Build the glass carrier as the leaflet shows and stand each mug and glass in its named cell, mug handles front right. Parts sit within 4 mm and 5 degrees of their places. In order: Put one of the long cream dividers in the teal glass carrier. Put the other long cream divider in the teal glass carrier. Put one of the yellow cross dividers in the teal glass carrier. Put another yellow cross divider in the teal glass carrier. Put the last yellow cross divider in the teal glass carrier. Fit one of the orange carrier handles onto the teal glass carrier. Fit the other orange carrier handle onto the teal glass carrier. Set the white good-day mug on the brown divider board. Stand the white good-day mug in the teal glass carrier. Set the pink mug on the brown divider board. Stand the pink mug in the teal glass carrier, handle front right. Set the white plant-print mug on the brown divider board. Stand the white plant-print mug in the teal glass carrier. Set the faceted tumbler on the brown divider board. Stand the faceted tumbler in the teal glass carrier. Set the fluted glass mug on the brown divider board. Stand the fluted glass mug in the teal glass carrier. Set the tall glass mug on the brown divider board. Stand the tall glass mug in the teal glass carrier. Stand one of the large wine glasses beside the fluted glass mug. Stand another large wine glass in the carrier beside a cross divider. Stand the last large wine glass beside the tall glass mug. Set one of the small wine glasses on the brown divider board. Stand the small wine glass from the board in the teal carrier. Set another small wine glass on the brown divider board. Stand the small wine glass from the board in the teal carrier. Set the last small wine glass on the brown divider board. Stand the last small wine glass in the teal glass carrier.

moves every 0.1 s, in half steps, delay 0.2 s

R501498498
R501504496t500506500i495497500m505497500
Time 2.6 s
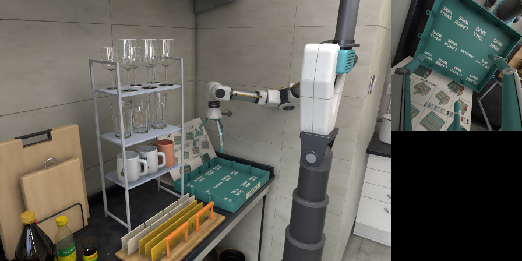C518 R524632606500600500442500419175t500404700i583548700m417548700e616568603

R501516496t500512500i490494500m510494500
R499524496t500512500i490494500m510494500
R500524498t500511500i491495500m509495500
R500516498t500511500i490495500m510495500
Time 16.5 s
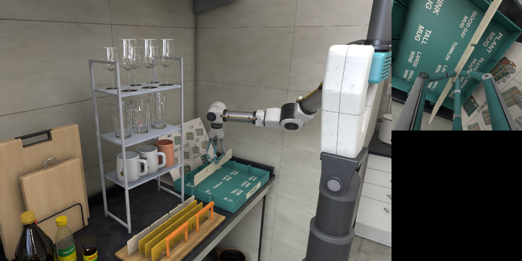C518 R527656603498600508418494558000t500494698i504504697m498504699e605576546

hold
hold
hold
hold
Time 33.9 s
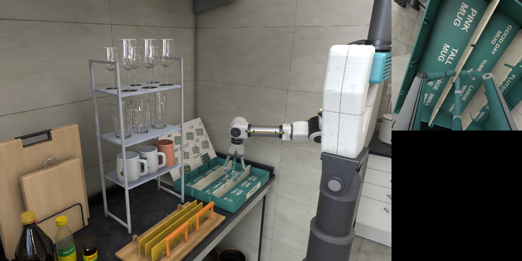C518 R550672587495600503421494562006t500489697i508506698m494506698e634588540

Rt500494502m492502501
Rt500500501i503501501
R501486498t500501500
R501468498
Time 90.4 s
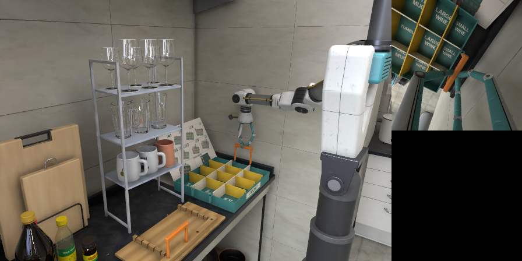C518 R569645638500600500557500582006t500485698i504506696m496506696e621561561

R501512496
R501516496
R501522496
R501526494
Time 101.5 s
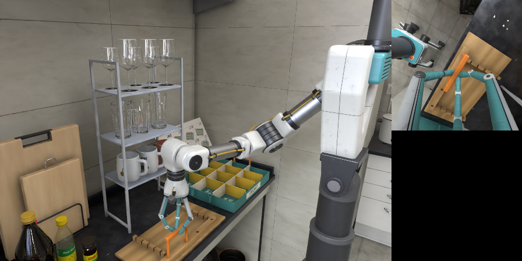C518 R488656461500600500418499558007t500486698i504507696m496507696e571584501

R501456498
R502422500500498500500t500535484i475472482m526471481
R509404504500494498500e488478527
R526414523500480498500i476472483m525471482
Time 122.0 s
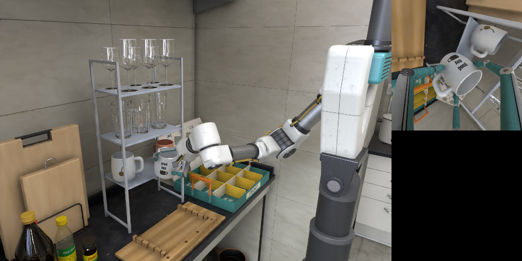C518 R482615506453561564464421549084t500459698i549525699m455524700e588595507

R528608479487492487500t500505500i456491492e542524496
R521618485487492487500i455491492e539520499
R519618485487492487500t500504500i455492492m542495492e534516498
R517618486487494487500e532514497
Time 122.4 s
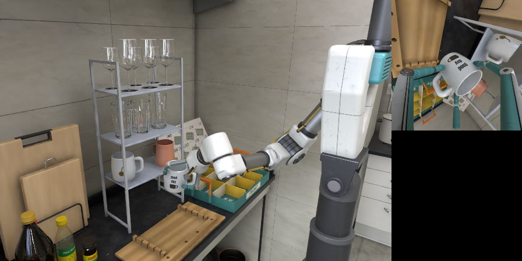C518 R489630500455568558458426553085t500459698i549526699m456524700e596599506

R514610489489494490500i454493492m542494492e526512496
R510600491i454493492e519510493
R505574495496498499500
R501548498
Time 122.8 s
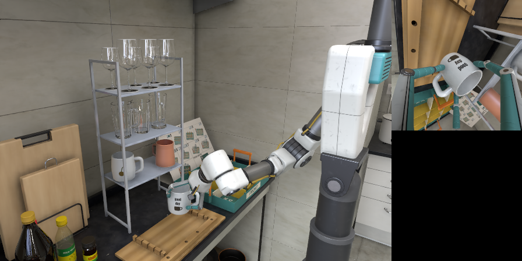C518 R492651498459575552451434556085t500459699i548526699m455524700e600601505

R500522498
R501508498
hold
hold
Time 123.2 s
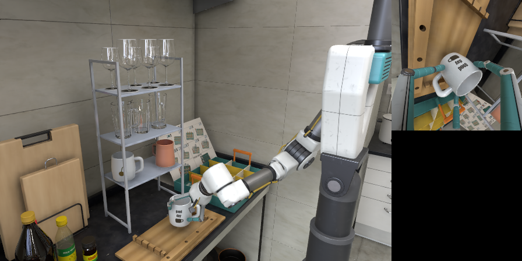C518 R492660497458576550451435557085t500459699i548527700m455524700e601602504

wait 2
R501496496502500500500t501503500
R500500498
R500508500501498498500
R499514502501496496500
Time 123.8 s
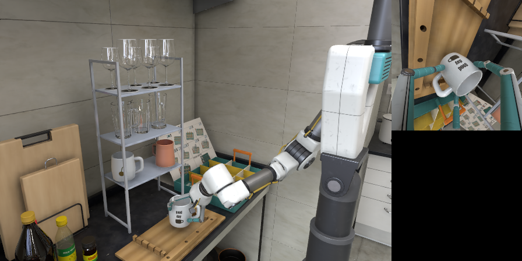C518 R492661497459576551450435557085t500459699i548527700m455524700e601602504

R500516502
R500512500
R501506498
Rt501503500
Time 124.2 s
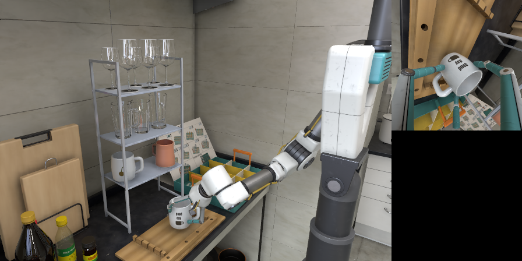C518 R492664498459576550448435556085t500459699i548527700m455524700e601602504

Rt501503500
hold
Rt501503499
R500498498t500502500i478493498m520494498
Rt500500501i500500501m500500501
Rt500499500i501501500m499501500
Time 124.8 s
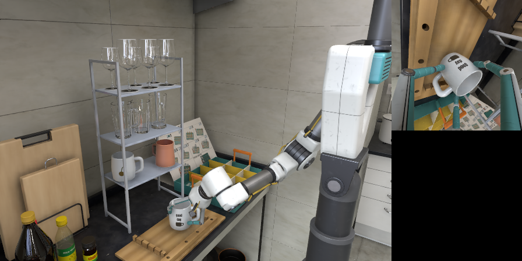C518 R492664498459576550448436556085t500459699i548527700m455524700e601602504

Rt500499500i501501500m500502500
Rt500498500i501501500m500502500
Rt500497500i502502500m499502500
Rt500487500i507505500m494506500
Rt500481500i511507500m488510499
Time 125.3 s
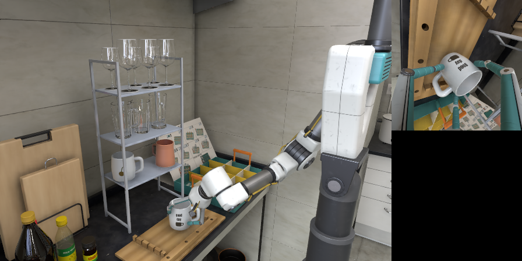C518 R492664498459576550448435556091t500456699i551528700m452525700e601602504

Rt500484500i508506499m491507499
Ri503502499m497503499
Ri498500500m502499500
Ri497498500m503499500
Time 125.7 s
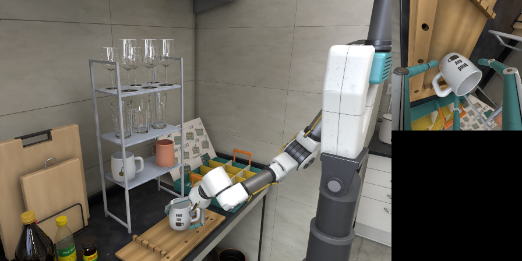C518 R492664498459576550448435556119t500437699i559534699m443533699e601602504

R503492493498502499500i496498500
R504478489493504497500i497498500
R502462489484510493500i498499500
R496452499474516488500e475490500
R489448505469520483500e461484499
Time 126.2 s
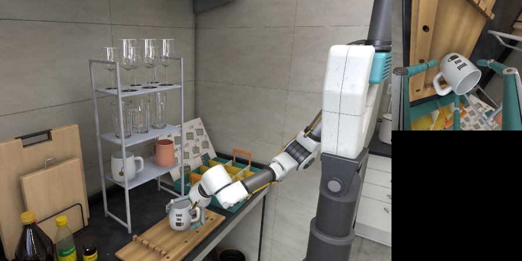C518 R493662497461579548449439560115t500437699i556532699m445532699e601602503

R486446510465522482500
R486448510464522480500t500506500i495497500m505497500
R486450511464524480500
R485460514464524480500i495497500m505497500
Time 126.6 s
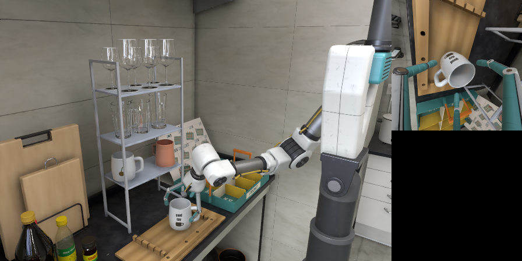C518 R491653498476591534452458577112t500438699i555532699m446532699e594599503

R483470516464524480500t500505500i494497500m506496500
R484480518465522482500t500501500i499499500m501499500
R484486520465522482500t500499500
R488498517470520485500
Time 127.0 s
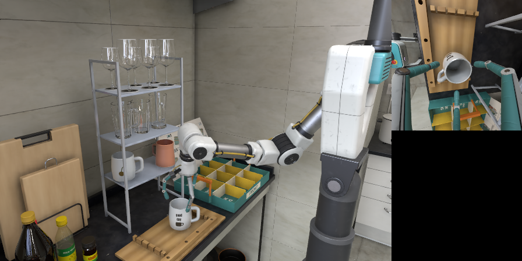C518 R489648500491598516460482590098t500445699i548528699m452527699e585595501

R490508511479514489500
R497514505488508495500
hold
hold
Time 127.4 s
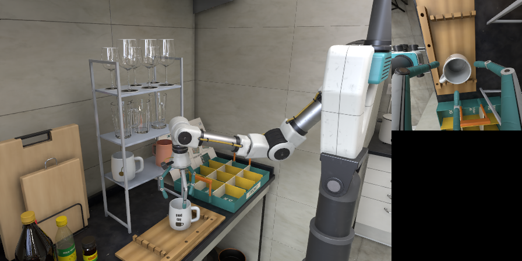C518 R488650502500600501468499595101t500443699i550528699m451528699e579591501

hold
hold
R500510498
R500522498500502498500
R500536498
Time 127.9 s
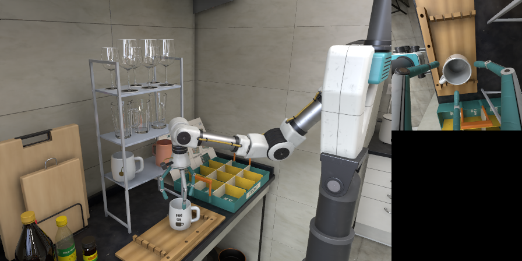C518 R488650502500600501469499595101t500443699i550528699m451528699e579591501

R499540496
R501536498
R501526498500500502500
R500514498
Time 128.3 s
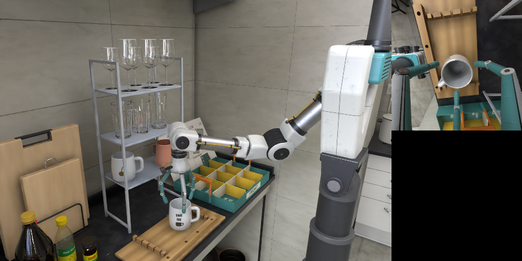C518 R488657502501600500470500595101t500443699i550528699m451528699e579591499

hold
hold
R501498498t500503500i497499500m503498500
Rt500505500i495498500m505497500
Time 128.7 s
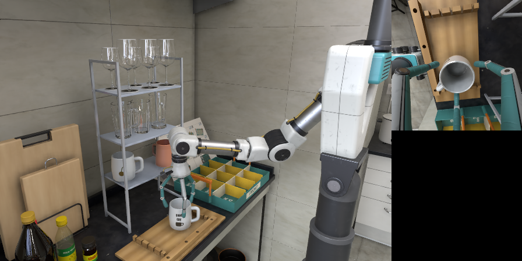C518 R488659502500600500470500595101t500443699i550528699m451528699e579592499

Rt500505500i495497500
Rt500505500i496497500m505497500
Rt500505500i496497500m505498500
Rt500505500i495498500m505498500
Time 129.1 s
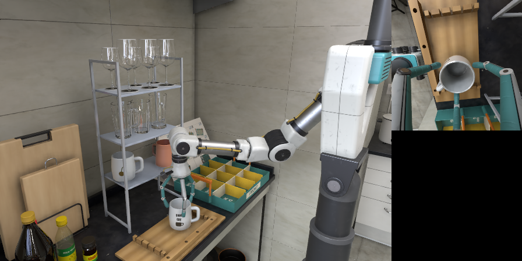C518 R488659502500600500470500595090t500448699i545526699m456525699e580592499

Rt500505500i495498500m500500501
Rt500505500i500500501
Rt500506499i492495499m509495499
Rt500517497i477486496m526485495
Rt500528494i462478490m539478490
Rt500531494i459477489m542477489
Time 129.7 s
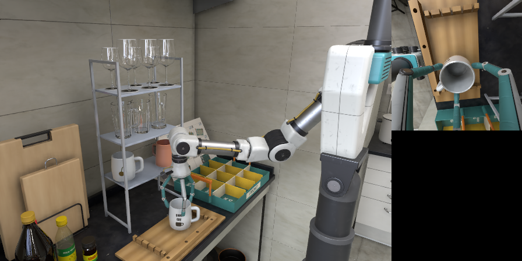C518 R488659502500600500470500595081t500455699i541524699m458524699e580592499

hold
Ri459476489
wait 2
R500480498e496494511
R500458498
R506424499500502500500
R516402496500508500500
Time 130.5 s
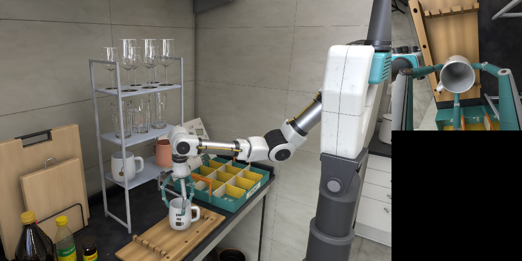C518 R488656502500600500470500595080t500456699i541524699m459524699e580591500

R538392497500518500500
R562396502500528500500e527514512
R575408523500528500500m541478488e543498578
R579422547500522498500e552472642
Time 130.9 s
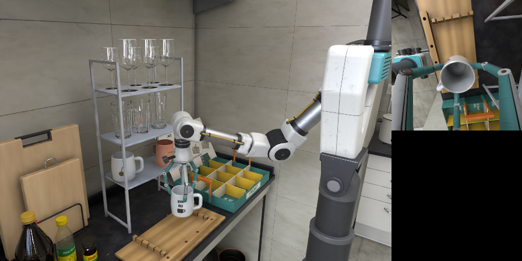C518 R493640502499600500478500598080t500456699i541524699m459524699e582593501

R566440581501508498500e551444673
R553458603499494496500e550426667
R542466616499484496500e549412655
R536468619497480497500e550400642
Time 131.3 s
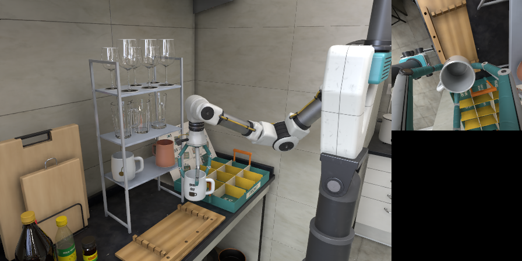C518 R505629514499600501485499599080t500456699i542524699m459524699e592586527

R534468619498478499500i458477488m541478489e553394629
R534468619498480500500e553392613
R536470619500480500500e554410588
R534472619500480500500
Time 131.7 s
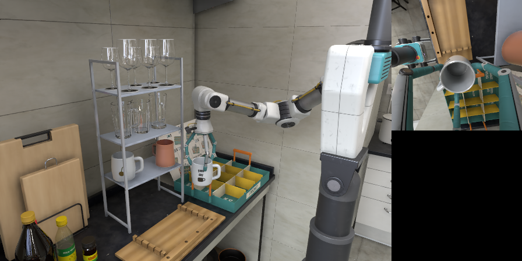C518 R512624535500600500473500596080t500456698i541524699m459524699e601569550

R531484616500478500500
R524502611500476500500
R513542591500476498500
R501578566500478500500
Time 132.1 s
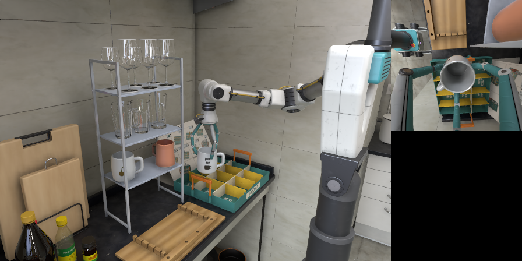C518 R517623559500600500459500591080t500456698i541524699m459524699e609560559

R496598536502484500500i458478489m542479489
R495596515
R499572502502496500500
R501548498
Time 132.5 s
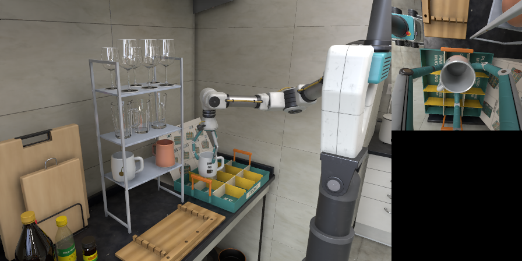C518 R517637566500600500451500587080t500456699i542524699m459525699e608563557

R501522498
hold
hold
hold
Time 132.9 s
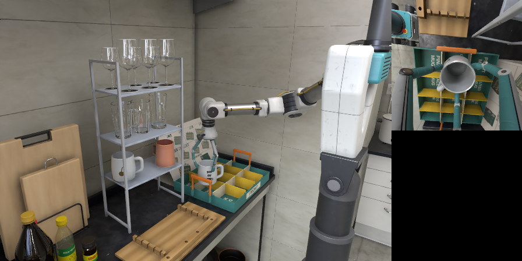C518 R517645566501600500450500587080t500456699i542524699m459525699e608565555

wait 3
R500492498
Ri458479489
hold
hold
R501506494
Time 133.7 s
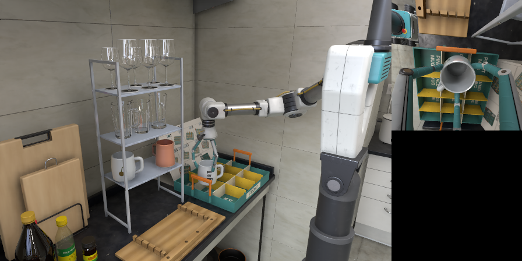C518 R517644566500600500450500587080t500456699i541525699m459525699e608565555

R502520491
R502536491
R501544494
R499548496
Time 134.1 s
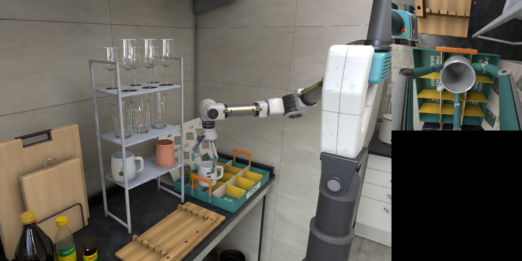C518 R517648566501600500450500587080t500456699i541525699m459525699e608567554

R501548496
R501540496
R501530496
R501522498
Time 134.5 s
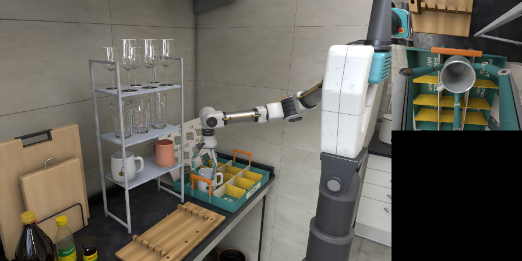C518 R517657565501600500450500587080t500456699i541525699m459525699e607570552

R501518498
hold
R500504498t500521497i467484493m533484493
R500498498t500507499i489495499m511495499
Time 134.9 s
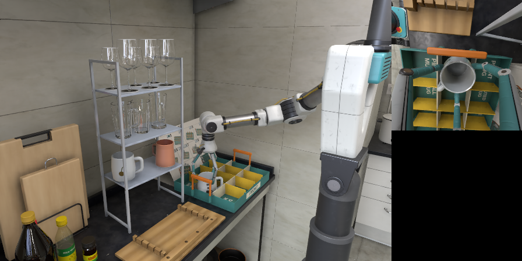C518 R517661565501600500450500587080t500456699i541525699m459525699e606571550

Rt500499500i501500500m499500500
Rt500499500i501501500m499501500
Rt500499500i501501500m499501500
Rt500499500i502501500m499501500
Rt500493500i505503500m496503500
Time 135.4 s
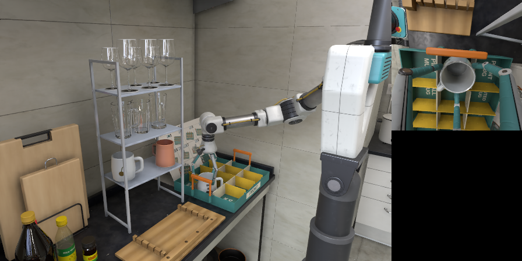C518 R517661565500600500450500587086t500453699i543526699m457526699e606571550

Rt500489500i506503500m493503500
Rt500491501i503501500m495502500
Rt500497501i501500500m498500500
hold
hold
